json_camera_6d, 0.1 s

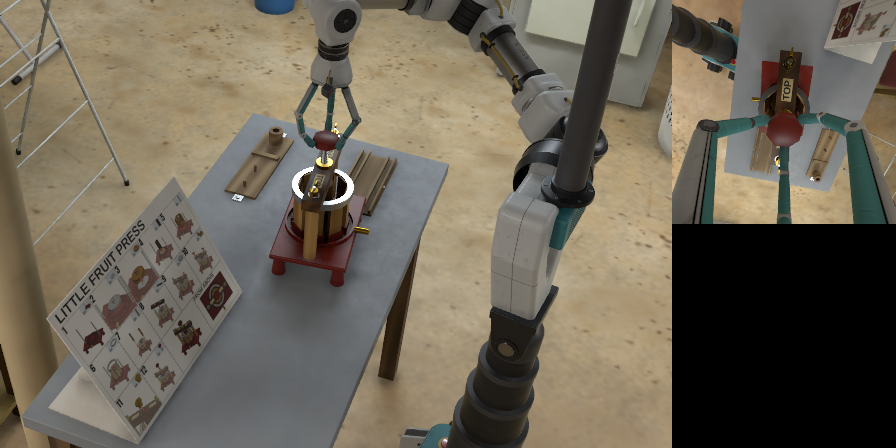R -20 -175 1842, -7 75 66, -81 -43 40, 50, tips 0 -30 199, 27 15 199, -28 17 199. Base. Camera 1378, 7 -75 -66
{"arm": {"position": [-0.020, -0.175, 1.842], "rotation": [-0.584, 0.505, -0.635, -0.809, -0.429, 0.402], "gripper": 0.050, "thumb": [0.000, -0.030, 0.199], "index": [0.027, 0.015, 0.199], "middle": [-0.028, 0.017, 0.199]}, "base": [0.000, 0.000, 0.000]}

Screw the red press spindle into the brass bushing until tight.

{"arm": {"position": [-0.020, -0.175, 1.842], "rotation": [-0.963, 0.121, -0.242, -0.261, -0.656, 0.708], "gripper": 0.035, "thumb": [0.000, -0.013, 0.194], "index": [0.005, 0.003, 0.192], "middle": [-0.005, 0.002, 0.192]}, "base": [0.000, 0.000, 0.000]}
